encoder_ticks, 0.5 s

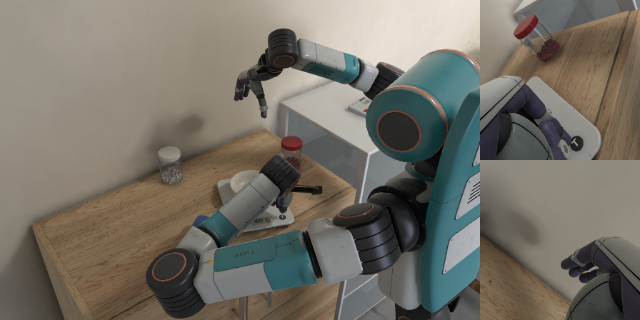R joints 99 17 -66 88 55 -98 61, 625 9 1032, 0 0 -100, 100 0 0, 93, tips 15 -10 122, 21 103 119, 4 105 123, -13 105 119, -28 101 98. L joints 66 56 -65 143 53 -75 42, 397 82 847, 0 0 -100, -77 64 0, 0, tips 22 -45 80, 18 -50 119, 6 -37 88, -8 -32 78, -19 -32 71. Torso joints 286. Camera -285 720 1670, 65 -49 -58, -60 -80 -1
3170,2244,1292,3053,2673,929,2743,93,15,-10,122,21,103,119,4,105,123,-13,105,119,-28,101,98,2796,2680,1311,3673,2647,1197,2531,0,22,-45,80,18,-50,119,6,-37,88,-8,-32,78,-19,-32,71,286

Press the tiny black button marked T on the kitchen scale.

3171,2243,1292,3053,2673,928,2744,93,15,-10,122,21,103,119,4,105,123,-13,105,119,-28,101,98,2936,2716,1442,3668,2885,1106,2530,0,21,-45,79,17,-50,119,7,-36,88,-8,-31,78,-19,-33,71,286
